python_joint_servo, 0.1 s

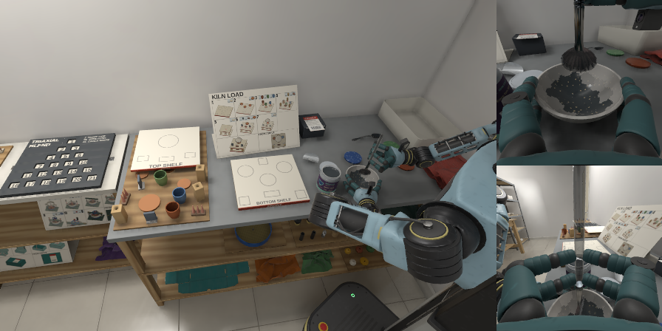R joints -2 84 -50 117 41 42 100, 401 -200 182, 62 79 1, 79 -62 0, 4, tips 19 -10 108, 19 10 108, -19 10 108, -19 -10 108. L joints 59 -1 -130 85 -44 -57 -145, 375 -194 51, 60 -77 -21, -79 -62 0, 112, tips 19 66 132, 19 -66 131, -19 -66 131, -19 66 131. Torso joints 804. Base. Camera 102 667 918, 53 -45 -72, -63 -78 2
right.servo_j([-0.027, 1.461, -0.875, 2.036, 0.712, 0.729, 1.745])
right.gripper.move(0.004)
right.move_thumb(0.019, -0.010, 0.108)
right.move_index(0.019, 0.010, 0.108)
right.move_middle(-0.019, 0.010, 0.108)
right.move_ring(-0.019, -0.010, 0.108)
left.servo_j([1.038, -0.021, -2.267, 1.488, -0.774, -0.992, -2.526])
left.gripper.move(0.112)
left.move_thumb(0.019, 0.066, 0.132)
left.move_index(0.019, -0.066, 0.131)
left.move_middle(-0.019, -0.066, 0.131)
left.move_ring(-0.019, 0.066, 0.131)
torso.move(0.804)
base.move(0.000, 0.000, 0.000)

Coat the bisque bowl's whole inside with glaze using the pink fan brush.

right.servo_j([-0.026, 1.460, -0.875, 2.034, 0.711, 0.729, 1.747])
right.gripper.move(0.000)
right.move_thumb(0.019, -0.004, 0.104)
right.move_index(0.019, 0.002, 0.102)
right.move_middle(-0.019, 0.002, 0.103)
right.move_ring(-0.019, -0.002, 0.103)
left.servo_j([1.037, -0.023, -2.268, 1.484, -0.770, -0.988, -2.527])
left.move_thumb(0.018, 0.066, 0.131)
left.move_index(0.019, -0.065, 0.132)
left.move_middle(-0.019, -0.067, 0.131)
left.move_ring(-0.019, 0.067, 0.131)
